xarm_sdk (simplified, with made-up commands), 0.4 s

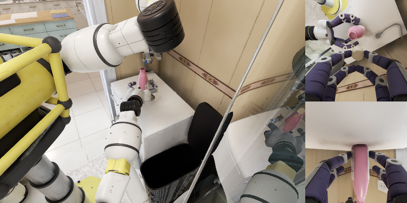R 326 642 917, -7 94 -33, -100 -8 0, 56, tips 29 -26 238, 29 56 241, -29 77 235, -29 -60 234. L 383 694 1135, 22 -15 -96, -9 98 -17, 34, tips 30 35 233, 29 -24 234, -29 -10 228, -29 9 228. Camera 591 -194 1592, -18 72 -67, 97 26 2
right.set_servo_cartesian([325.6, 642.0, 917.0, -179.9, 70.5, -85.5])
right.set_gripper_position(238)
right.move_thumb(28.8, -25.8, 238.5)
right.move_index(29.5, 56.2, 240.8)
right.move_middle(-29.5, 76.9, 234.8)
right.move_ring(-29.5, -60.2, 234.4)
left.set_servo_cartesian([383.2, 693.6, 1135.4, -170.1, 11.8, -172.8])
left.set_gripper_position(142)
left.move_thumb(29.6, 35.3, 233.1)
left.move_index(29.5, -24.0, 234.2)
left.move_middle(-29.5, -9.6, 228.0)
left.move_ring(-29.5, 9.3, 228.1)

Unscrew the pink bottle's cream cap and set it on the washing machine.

right.set_servo_cartesian([325.6, 642.6, 916.5, -179.6, 70.6, -85.1])
right.set_gripper_position(176)
right.move_thumb(28.7, -11.5, 233.9)
right.move_index(29.5, 32.7, 237.4)
right.move_middle(-29.5, 76.5, 234.8)
right.move_ring(-29.5, -60.6, 234.4)
left.set_servo_cartesian([442.2, 737.9, 1061.0, -170.4, 12.6, -187.9])
left.set_gripper_position(78)
left.move_thumb(29.8, 6.5, 222.1)
left.move_index(29.5, 21.2, 210.2)
left.move_middle(-29.5, 19.2, 212.7)
left.move_ring(-29.5, -19.3, 212.7)
